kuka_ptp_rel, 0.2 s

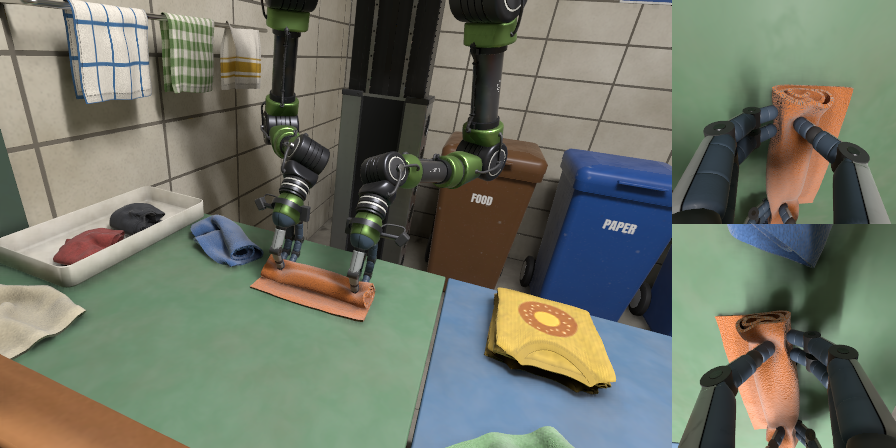R joints -39 -22 120 -31 -63 -136, 362 -71 834, 11 0 -99, -99 0 -11, 14, tips 0 -19 146, 12 11 148, -12 13 147. L joints -32 -24 121 -26 -58 -142, 366 102 832, 11 0 -99, 99 0 11, 17, tips 0 19 146, 12 -15 147, -12 -15 147. Torso joints 656. Base. Camera 1011 264 1273, -86 -29 -43, -36 93 8

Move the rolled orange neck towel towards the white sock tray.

R: PTP_REL {A1 1.42, A2 1.37, A3 -0.23, A4 2.80, A5 -2.36, A6 -2.66}
R: GRIP(0.0)
R: SET_index({index_x 0.0, index_y -2.2, index_z 0.1})
R: SET_middle({middle_x 0.0, middle_y -1.6, middle_z 0.1})
L: PTP_REL {A1 1.33, A2 1.48, A3 -0.17, A4 2.92, A5 -2.90, A6 -2.69}
L: GRIP(0.0)
L: SET_thumb({thumb_x 0.0, thumb_y 0.5, thumb_z 0.3})
L: SET_index({index_x 0.0, index_y 3.7, index_z 0.5})
L: SET_middle({middle_x 0.0, middle_y 2.7, middle_z 0.4})
